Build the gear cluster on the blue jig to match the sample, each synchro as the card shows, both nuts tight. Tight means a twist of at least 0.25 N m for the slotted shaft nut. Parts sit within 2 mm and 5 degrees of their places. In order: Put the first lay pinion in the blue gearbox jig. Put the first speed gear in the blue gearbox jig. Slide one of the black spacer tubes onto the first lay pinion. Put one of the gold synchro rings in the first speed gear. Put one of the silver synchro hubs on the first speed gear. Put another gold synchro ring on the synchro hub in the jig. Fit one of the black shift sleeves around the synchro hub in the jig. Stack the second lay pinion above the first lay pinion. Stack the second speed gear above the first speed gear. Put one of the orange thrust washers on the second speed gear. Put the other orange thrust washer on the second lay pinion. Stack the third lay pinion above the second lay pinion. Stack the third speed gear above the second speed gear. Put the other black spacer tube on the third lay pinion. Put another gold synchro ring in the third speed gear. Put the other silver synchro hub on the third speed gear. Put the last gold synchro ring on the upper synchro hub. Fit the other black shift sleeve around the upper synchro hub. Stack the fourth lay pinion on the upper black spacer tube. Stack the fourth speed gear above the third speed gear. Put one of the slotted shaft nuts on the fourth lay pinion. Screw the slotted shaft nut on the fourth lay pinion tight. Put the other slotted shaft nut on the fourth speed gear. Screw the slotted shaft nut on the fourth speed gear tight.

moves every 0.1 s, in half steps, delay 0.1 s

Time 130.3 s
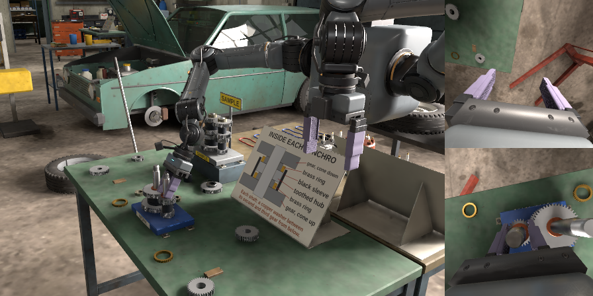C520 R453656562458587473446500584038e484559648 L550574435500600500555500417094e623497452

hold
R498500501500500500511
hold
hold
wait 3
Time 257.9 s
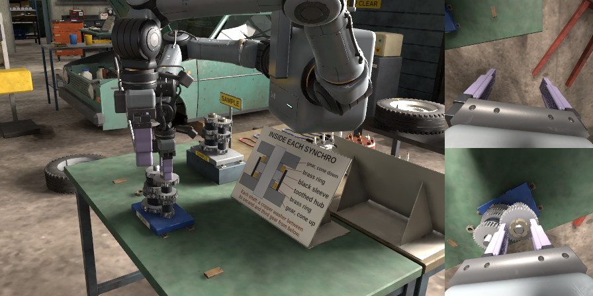C520 R455640564500600500530500404047e460545632 L461574438500600500522500402094e535497428

R499498498500398500500
R500500500502396499500
R500500500500394500500e500480489
R500500500500396500500
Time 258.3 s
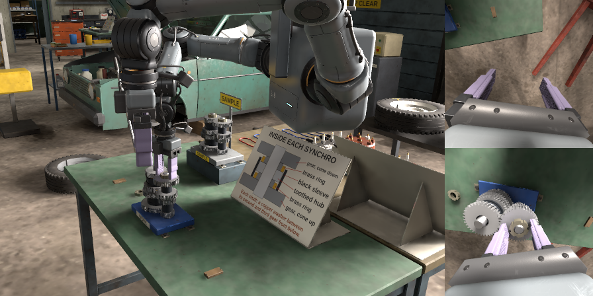C520 R455640564500600500585500448047e459541630 L461574438500600500522500402094e535497428

R501498502500396500500
R500500500500396500500e500482496
R500500500500396500500
R500500500500396500500
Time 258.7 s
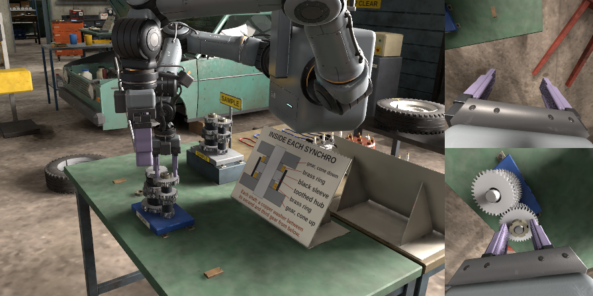C520 R455640564500600500594500534047e460536629 L461574438500600500522500402094e535497428

R500500500500396500500e501480491
R500500500500396500500
R500498500500394500500
R502500499500394500500e501478487
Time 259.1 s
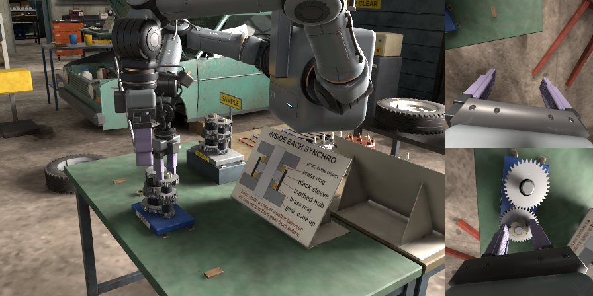C520 R455640564500600500551500586047e460533627 L461574438500600500522500402094e535497428

R500500500500396500500
R498500501500396500500
R498500501500396500500
R500500500500396500500e500498496
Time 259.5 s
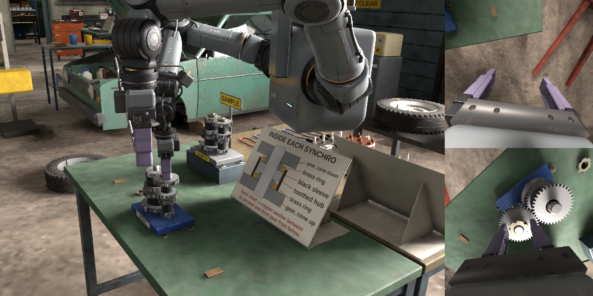C520 R455640564500600500473500596047e460529625 L461574438500600500522500402094e535497428

R501498497500396500500
R500500500500396500500
R500500500500396500500e500504504
R501500502500396500500
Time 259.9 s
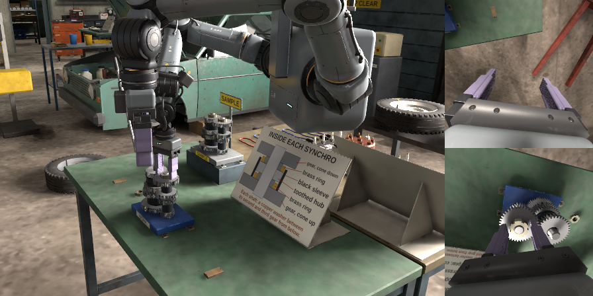C520 R455640564500600500408500540047e460528624 L461574438500600500522500402094e535497428

R500500500500396500500e500504504
R497500499500394500500e500504504
R500500500500396500500
R500500500500396500500e500498500
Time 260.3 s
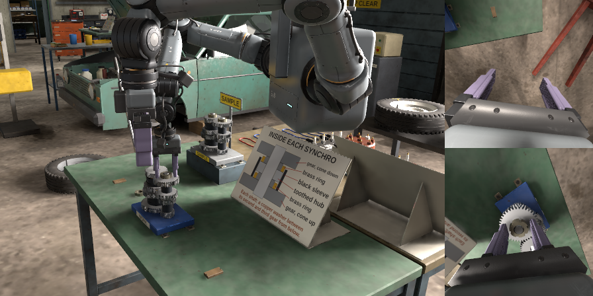C520 R455640564500600500404500471047e460528624 L461574438500600500522500402094e535497428

R500500500500396500500e500502504
R500500500500396500500
R500500500500396500500
R500500500502402499500
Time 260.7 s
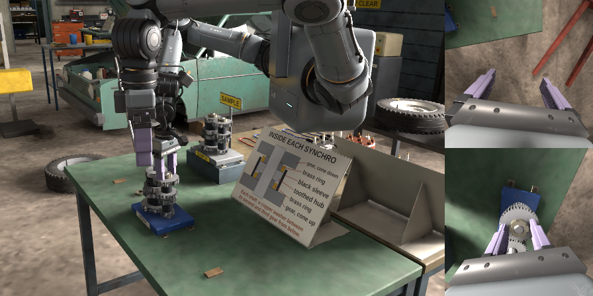C520 R455640564500600500453500412047e460528624 L461574438500600500522500402094e535497428

R500500500502440499500
R500500500500480500500
hold
R500500500500500500460
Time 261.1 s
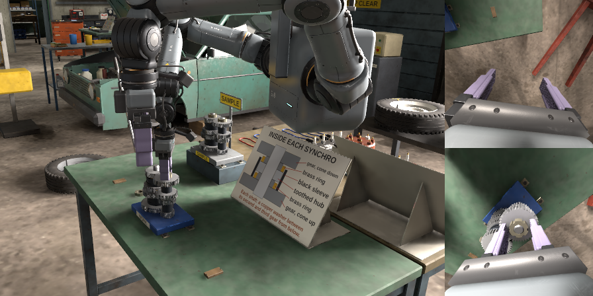C520 R455640564500600500498500400047e461525623 L461574438500600500522500402094e535497428

R500500500500500500460
R500500500500500500460
hold
R500500500500500500460
hold
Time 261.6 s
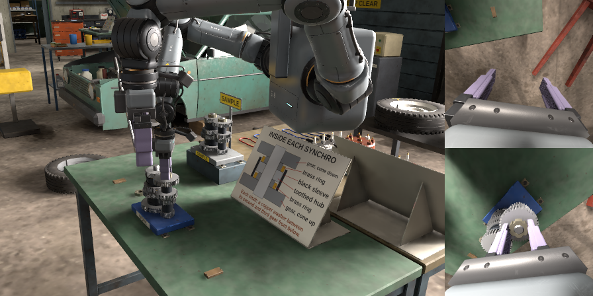C520 R455640564500600500498500400037e461525623 L461574438500600500522500402094e535497428

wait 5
R500500500500544500500
R500500500500588500500
R500500500500604500500e498516511
R500498500500604500500
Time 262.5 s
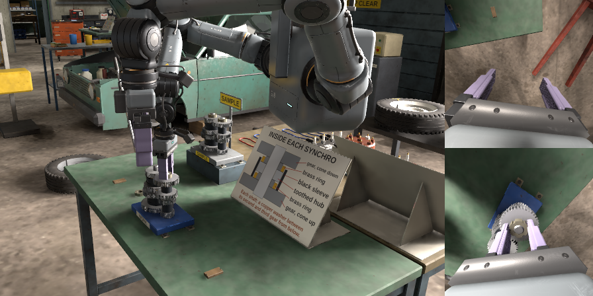C520 R455640564500600500466500406037e460528624 L461574438500600500522500402094e535497428

R500498500500604500500
R500498500500604500500
R500498500500606500500
R500498500500606500500e499514509
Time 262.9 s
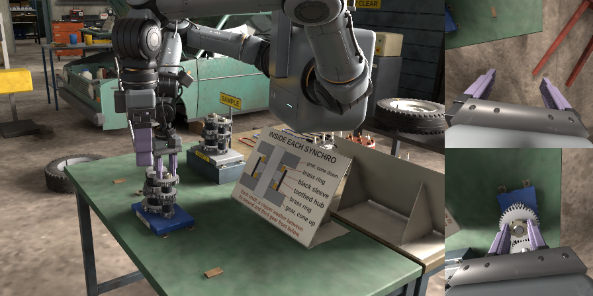C520 R455640564500600500406500467037e460533627 L461574438500600500522500402094e535497428

R500498500500604500500
R500498500500604500500
R500498500500604500500
R500498500500604500500e500512506
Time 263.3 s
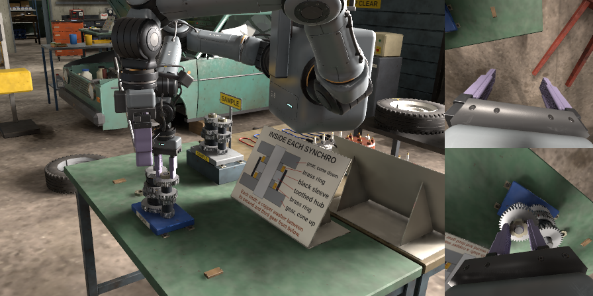C520 R456640564500600500407500536037e459536628 L461574438500600500522500402094e535497428

R500498500500604500500
R500498500500606500500
R500498500500606500500
R500498500501604502500e500512504
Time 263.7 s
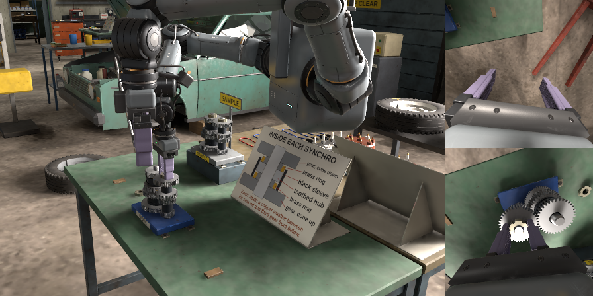C520 R456640564500600500460500592037e459540630 L461574438500600500522500402094e535497428

R500498500501604502500
R500498500500604500500
R500498500500604500500e500496500
R500498500500606500500e500484494
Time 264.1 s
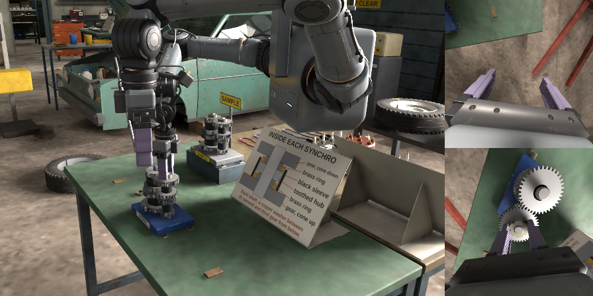C520 R456640564500600500537500593037e460544631 L461574438500600500522500402094e535497428

R500498500500606500500
R500498500500604500500
R500498500500604500500e500494500
R500498500500604500500e500486500
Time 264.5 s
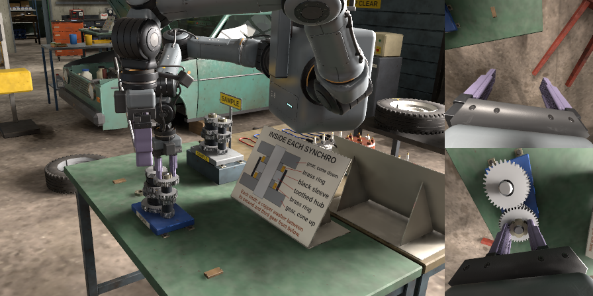C520 R455640564500600500596500529037e459543631 L461574438500600500522500402094e535497428

R500498500500604500500
R500498500500606500500e500506506
R500496500500606500500e500488500
R500496500500604500500
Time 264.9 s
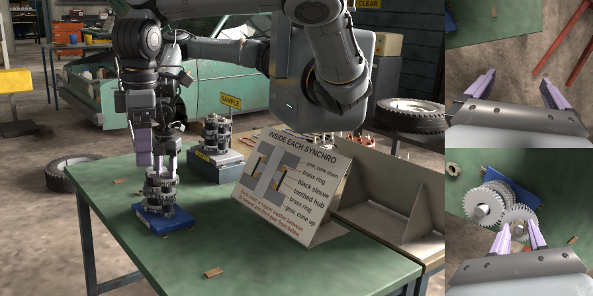C520 R455640564500600500587500451037e459542631 L461574438500600500522500402094e535497428

R500496500500604500500e500504506
R500496500500598500510
R500496500500560500500
R500496500500520500500
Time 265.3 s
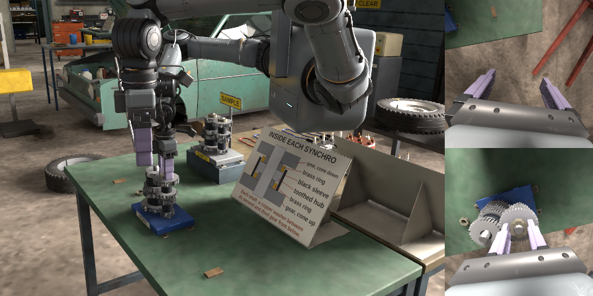C520 R455640564500600500538500407037e460544631 L461574438500600500522500402094e535497428

hold
R501498502500500500500
hold
R500502500
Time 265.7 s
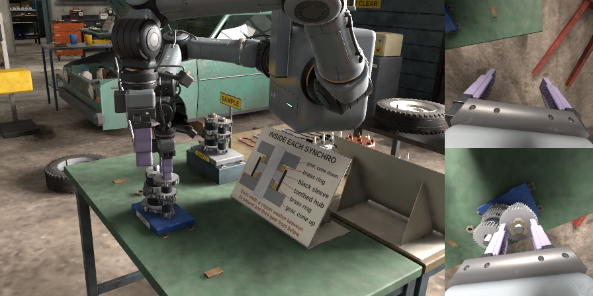C520 R455640564500600500529500404047e460544632 L461574438500600500522500402094e535497428

hold
hold
hold
R500500500500456500500
R500500500500410500500e499482498
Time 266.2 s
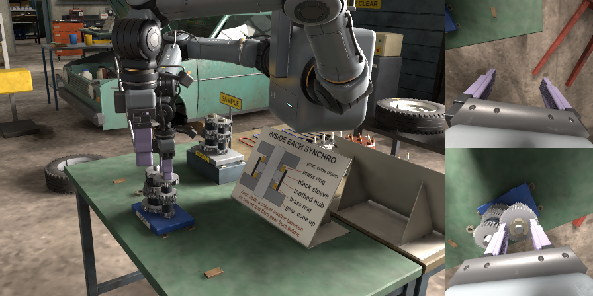C520 R455640564500600500542500409047e460544632 L461574438500600500522500402094e535497428

R500500500500394500500
R500498500500394500500
R500500500500394500500e500482494
R500500500500394500500
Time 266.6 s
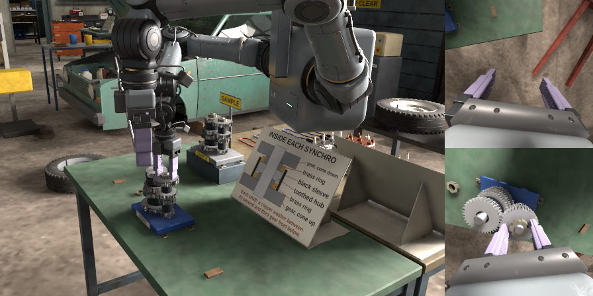C520 R456640564500600500591500458047e460541631 L461574438500600500522500402094e535497428

R500498500500394500500
R500500500500394500500e500480496
R500500500500394500500
R500500500500394500500
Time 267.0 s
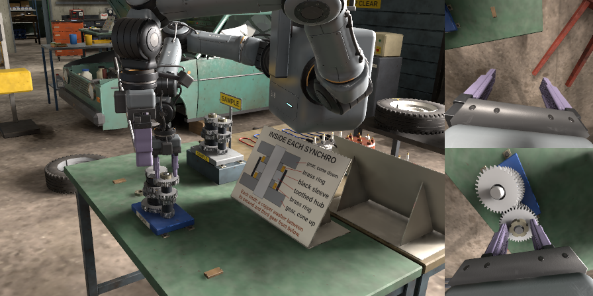C520 R455640564500600500593500536047e460537629 L461574438500600500522500402094e535497428

R500500500500394500500e501478491
R500500500500392500500
R500498500500394500500
R500500500500394500500e502478489
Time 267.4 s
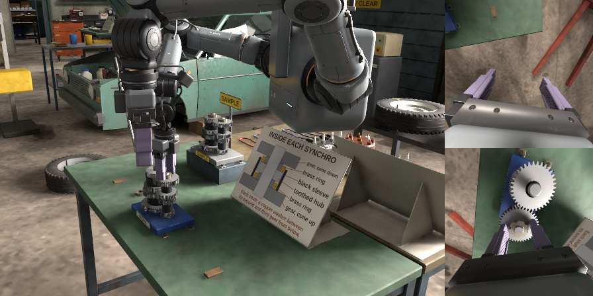C520 R455640564500600500537500593047e460533627 L461574438500600500522500402094e535497428

R500500500500394500500
R500500500500394500500
R500500500500394500500
R500500500500394500500e500498500
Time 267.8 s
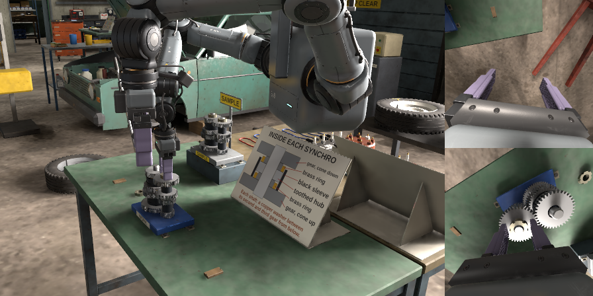C520 R455640564500600500459500591047e460529625 L461574438500600500522500402094e535497428

R500498500500394500500
R500500500500400500500
R500500500500438500500
R500500500500480500500
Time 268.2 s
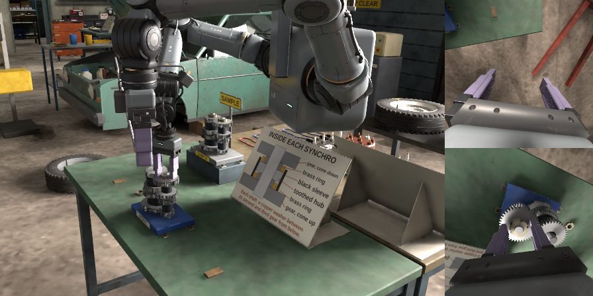C520 R455640564500600500408500539047e460527624 L461574438500600500522500402094e535497428

hold
R500500500500500500460
R500500500500500500460
R500500500500500500460
hold
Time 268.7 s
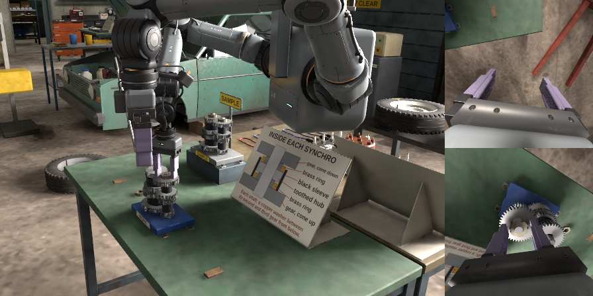C520 R455640564500600500407500536043e460527623 L461574438500600500522500402094e535497428

R500500500500500500462
hold
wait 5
R500500500500542500500
R500500500500584500500
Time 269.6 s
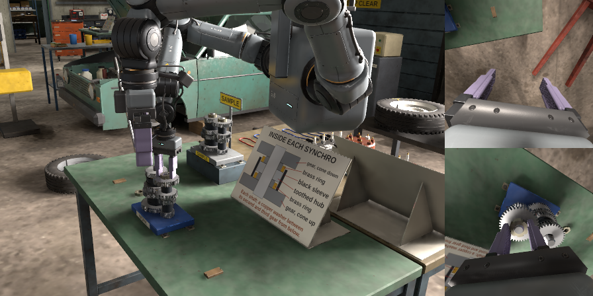C520 R455640564500600500408500539037e460527623 L461574438500600500522500402094e535497428

R500500500500598500500e498516511
R500500500500596500500
R500500500500596500500
R500500500498598501500e500516511
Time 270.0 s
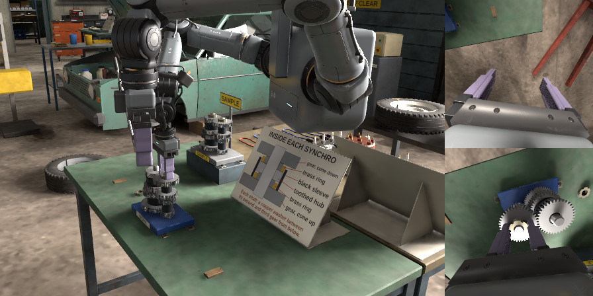C520 R455640564500600501466500594037e460532626 L461574438500600500522500402094e535497428

R500500500498598501500
R500500500500598500500
R500500500500598500500
R500500500500598500500e500514511
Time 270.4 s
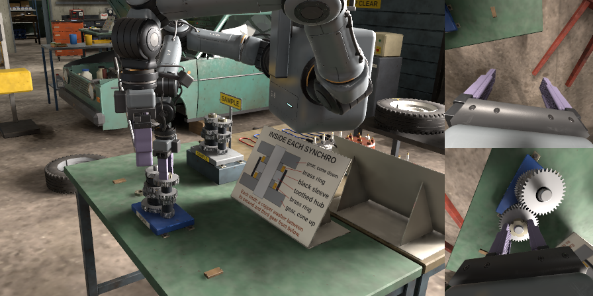C520 R455640564500600500530500595037e460535628 L461574438500600500522500402094e535497428

R500500500500598500500
R500500500500600500500
R500500500500600500500e500514511
R500500500500600500500
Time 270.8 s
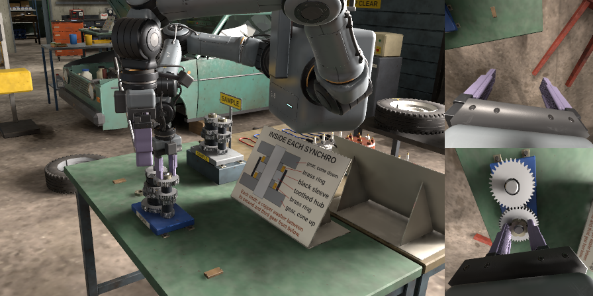C520 R456640564500600500586500551037e460539630 L461574438500600500522500402094e535497428

R500500500500602500500
R500500500500602500500e500512506
R500500500500602500500
R500500500499594498500
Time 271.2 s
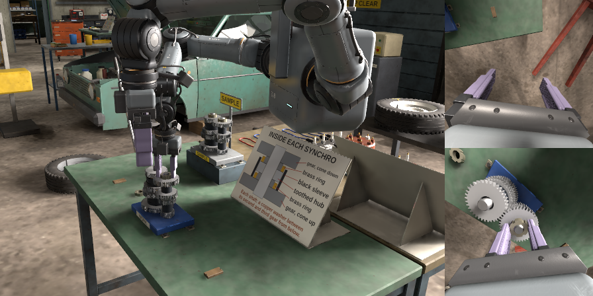C520 R456640564500600500598500478037e460542631 L461574438500600500522500402094e535497428

R500500500500560500500
hold
R500500500500504500500
hold
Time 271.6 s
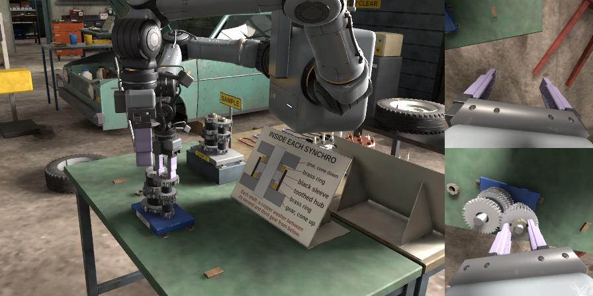C520 R455640564500600500584500446037e460544632 L461574438500600500522500402094e535497428

R500500500500502500510
hold
hold
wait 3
R499498498e499494498
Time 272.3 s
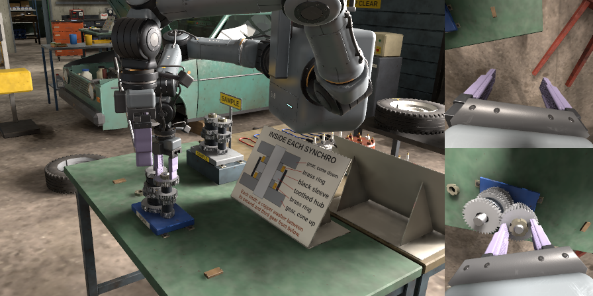C520 R455640564500600500584500446047e460544632 L461574438500600500522500402094e535497428

R495484491e498474490
R487470483500500500507e498456477
R483466483500494500500e499464479
R480470492500486500500e502476493
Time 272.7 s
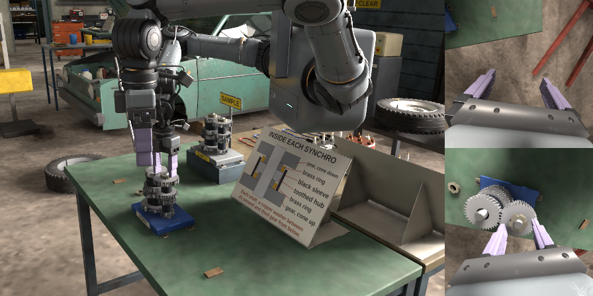C520 R454637562500600500584500446054e459539629 L461574438500600500522500402094e535497428

R476480515500478500500
R468488541500474500500
R461494563500472500500
R456500578500472500500
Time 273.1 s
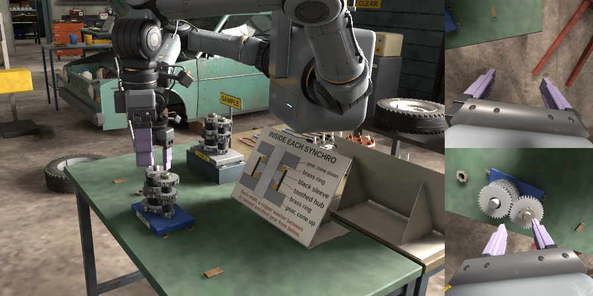C520 R449632565500600500591500459054e461535632 L461574438500600500522500402094e535497428

R453504588500472500500e527494561
R455508591500474500500e528494558
R457512591500474500500
R456516589500472500500
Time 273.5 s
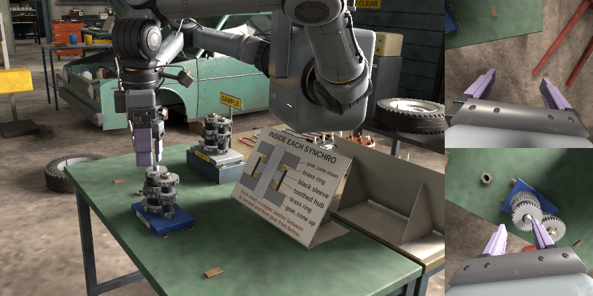C520 R439632583500600500598500479054e466534645 L461574438500600500522500402094e535497428

R457526586500472500500
R460538583501472502500
R465556573501472502500
R468568565501472502500
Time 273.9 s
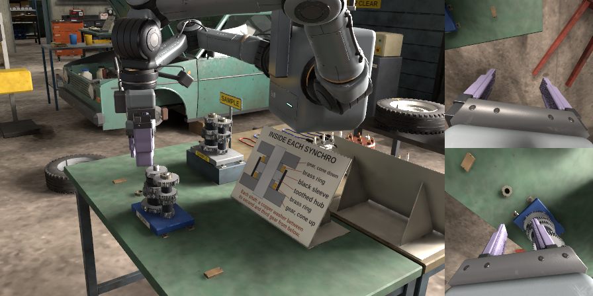C520 R428640604500600500600500503054e471539655 L461574438500600500522500402094e535497428

R476580551500472500500e500544504
R482588539500472500500
R489588523501472502500e490552491
R492578514501474502500e491550488
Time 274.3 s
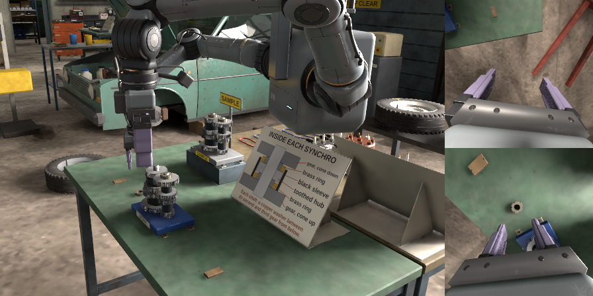C520 R423658615501600500597499524054e470549654 L461574438500600500522500402094e535497429

R498564507501478502500e491536486
R501546502501482502500
R499526498
R497512499500498500500
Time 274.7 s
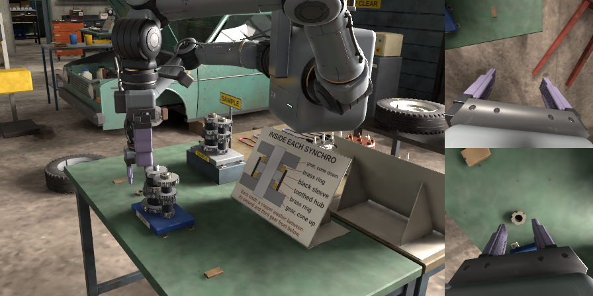C520 R423670616500600500592500538054e469554652 L461574438500600500522500402094e535497428

R499504498
hold
hold
R500500500
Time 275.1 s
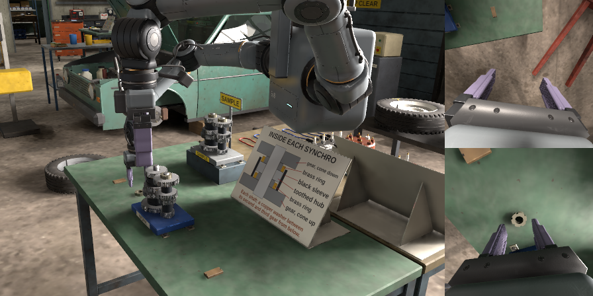C520 R423672616500600500592500539054e468555651 L461574438500600500522500402094e535497428

R500502500
R501514502
R501526502
R501534502498500501500
R499538503
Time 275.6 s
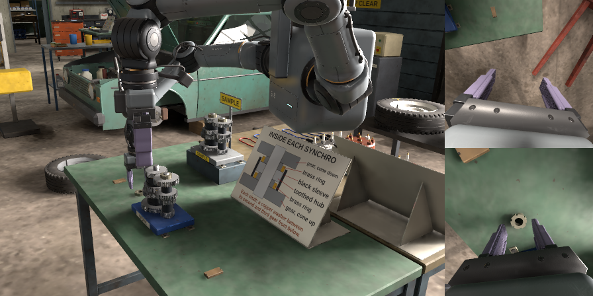C520 R423675616500600500592500539054e468557650 L461574438500600500522500402094e535497428

R499532503
R500522500
hold
hold
